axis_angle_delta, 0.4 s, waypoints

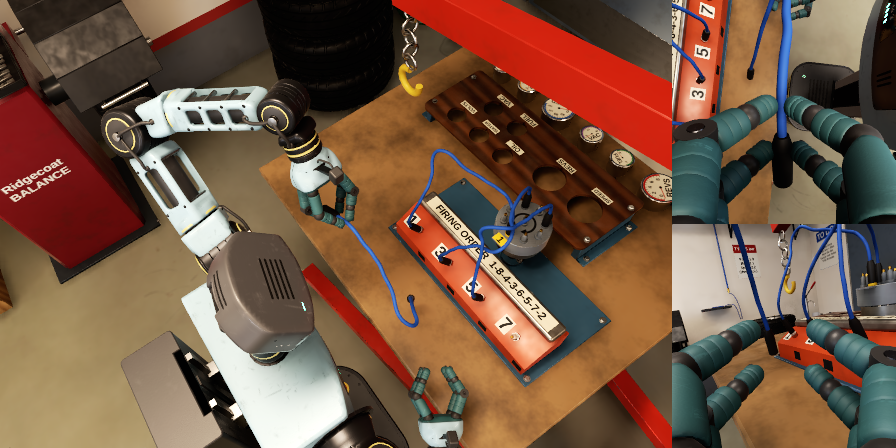R 288 -135 124, 52 81 28, 86 -49 -16, 30, tips 18 -23 131, 19 23 131, -19 23 131, -19 -23 131. L 269 133 413, 2 -46 -89, -99 -10 3, 3, tips 18 7 132, 19 -12 132, -19 -14 131, -19 11 131. Base. Camera 81 -326 1215, 19 48 -86, 83 -55 -12

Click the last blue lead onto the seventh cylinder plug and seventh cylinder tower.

right position: -0.1 1.8 -0.9; rotation: 0.26 -0.96 -0.06 0.4; gripper: 3.0; thumb: 0.0 0.0 0.0; index: 0.0 0.0 0.0; middle: 0.0 0.0 0.0; ring: 0.0 0.0 0.0
left position: 0.2 -5.8 1.7; rotation: -0.11 -0.24 0.96 7.5; gripper: 0.0; thumb: 0.1 -3.6 -2.8; index: 0.0 4.9 -4.5; middle: 0.0 4.7 -4.1; ring: 0.0 -4.6 -4.2
base: 0.0 0.0 0.0
